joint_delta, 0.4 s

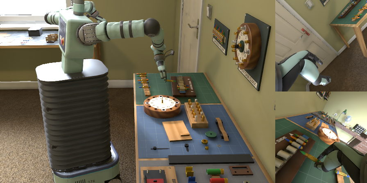R joints 99 55 -113 101 -131 111 -24, 470 -304 58, 22 -14 -97, -53 -85 0, 2, tips 12 28 105, 13 49 106, 6 37 57. L joints -41 70 60 134 116 -80 21, 300 420 202, 0 1 -100, -94 34 0, 26, tips 13 -12 104, 13 -66 105, 5 -36 62. Torso joints 225. Base. Camera -285 -1783 753, 33 84 -42, 93 -37 -1

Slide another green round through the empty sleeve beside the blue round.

R495518492533451475469498t501505498i501495498m500500500 L500500502500501499500501t501500500i500500500m500500500 B500500500
